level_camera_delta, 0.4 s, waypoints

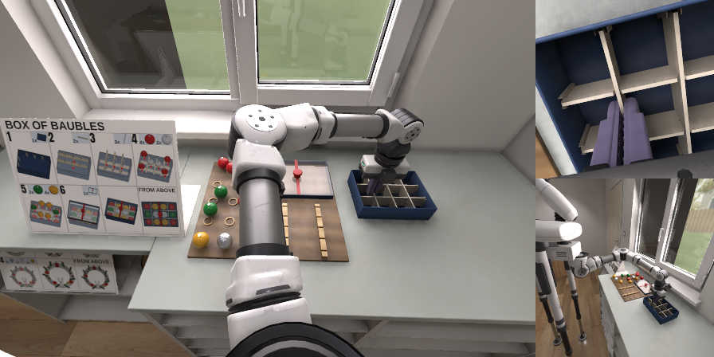R 310 526 473, 0 100 0, 100 0 -3, 2. Base. Head 16 45. Camera 561, 0 71 71, 100 0 0

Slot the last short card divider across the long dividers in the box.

R500500500500500500514 B500500500
